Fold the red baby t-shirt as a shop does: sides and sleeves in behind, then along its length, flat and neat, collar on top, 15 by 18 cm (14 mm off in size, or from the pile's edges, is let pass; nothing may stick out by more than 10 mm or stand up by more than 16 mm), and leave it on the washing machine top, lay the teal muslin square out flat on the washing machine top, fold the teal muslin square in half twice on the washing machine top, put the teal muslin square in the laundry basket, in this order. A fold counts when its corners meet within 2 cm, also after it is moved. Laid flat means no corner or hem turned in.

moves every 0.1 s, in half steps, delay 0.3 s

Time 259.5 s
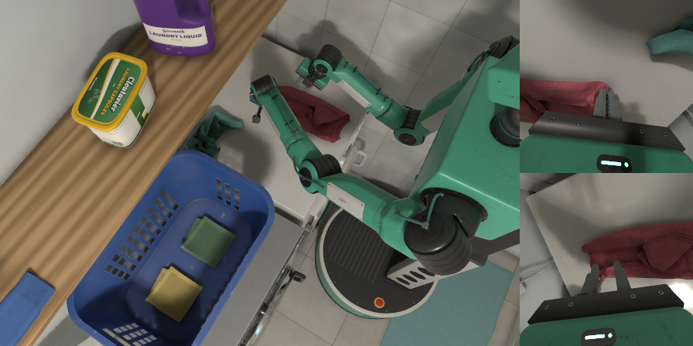C569 R534822456470594518581534452030e624810406 L504846444506598517414497551004e540775352

hold
R511498487502502504500
R520498478505506506500e523508468
R527498470507508509500
R529496466509508511500
R533498463509508513500
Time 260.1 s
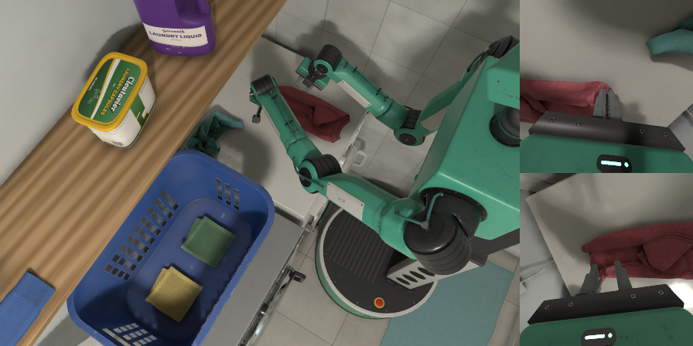C569 R535822455469593519580536452031e627811403 L504846444506598516414497551004e540775352

R535498463511510513503
R535498461511512515500
R536500459511512515500
R536500457513512515500e561498439
R536500457513512515500e566492435
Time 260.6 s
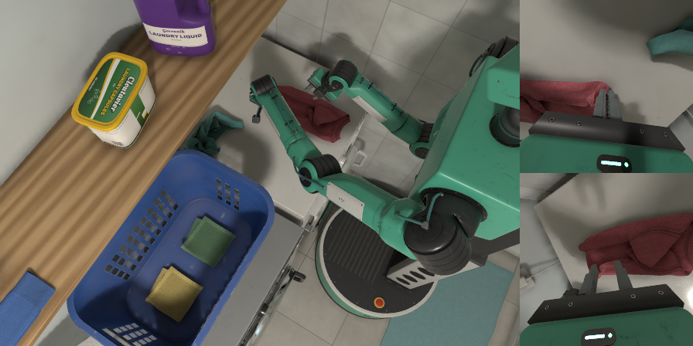C569 R543821446461587529571549449034e641814391 L504846444506598516414497551004e540775352

R538508455517514517500e576486434
R540518455519514518500e590484455
R538528455519514518500e593484474
R536534457519514518500e581478465
R529538464519514518500e560476455
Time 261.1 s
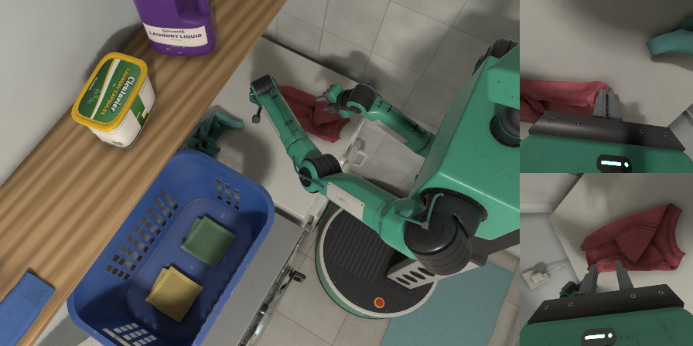C569 R554823434453575547554566448034e662811375 L504846444506598517414497551004e540775352

R518538473517514515500e542482473
R509540485513510513500e530494506
R504540496509506509500e517502515
R500540506506502504500e501504510
R495538508504502502500e494504505
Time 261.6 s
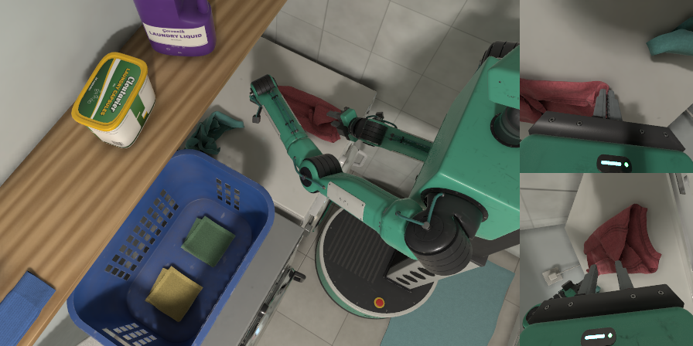C569 R560832427450561562538580453034e678806369 L504845444506598517414497551004e540774352

R493536509504502502500
R493530509504502502500
R498516506502500502500
R500504502
hold
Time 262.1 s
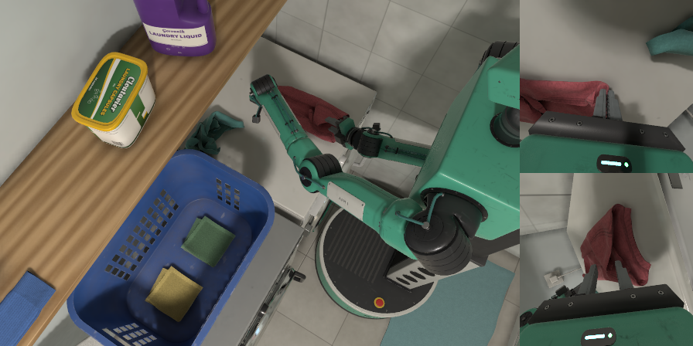C569 R558843429450555567533584456034e677807371 L504846444506598517414497551004e540775352

hold
R498500500
R496500504
R495498510
R493498511
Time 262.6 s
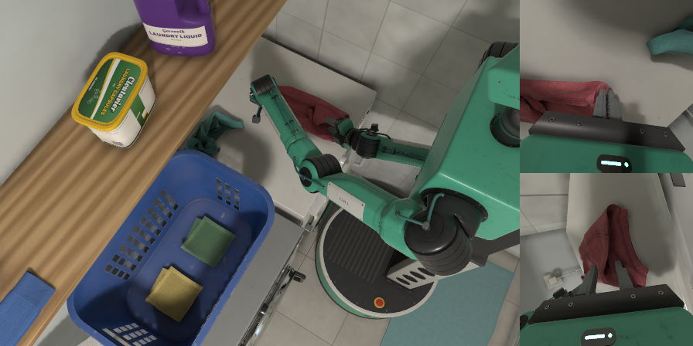C569 R558844430449554567533584457034e677808371 L504846444506598516414497551004e540775352

R491498511
R491500511
R493500511
R493498511
R493498509
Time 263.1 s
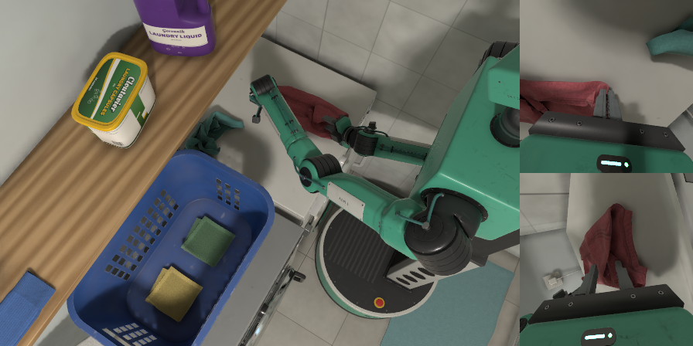C569 R556844432449555567533584457034e674809374 L504846444506598516414497551004e540775352

R495500508
hold
R500498500500500500497
R500498498
hold
